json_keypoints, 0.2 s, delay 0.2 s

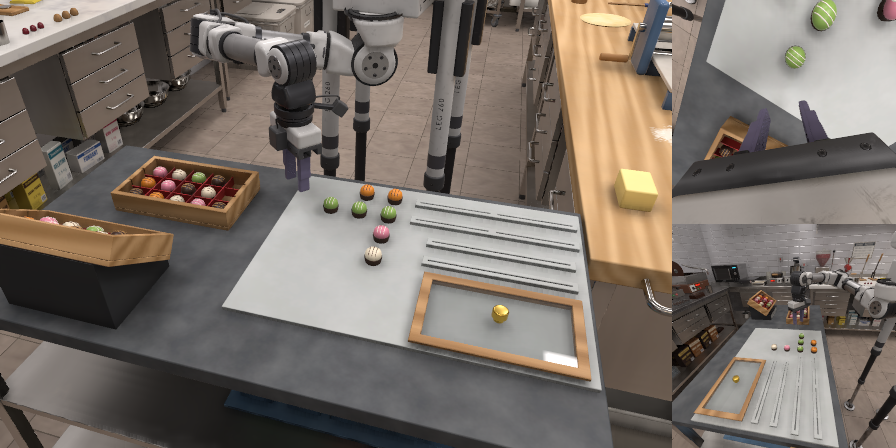R 632 -14 84, -1 -1 -100, 60 80 -2, 41. Base. Camera 1403 371 603, -75 -30 -59, -37 93 0
{"arm": {"points": [633.1, -12.5, 204.3, 613.5, -38.9, 84.9, 650.2, 10.3, 83.7]}, "base": [0.0, 0.0, 0.000]}

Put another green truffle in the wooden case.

{"arm": {"points": [614.7, 27.8, 196.1, 609.3, -4.2, 76.6, 617.2, 56.7, 75.7]}, "base": [-0.2, -0.2, 0.000]}
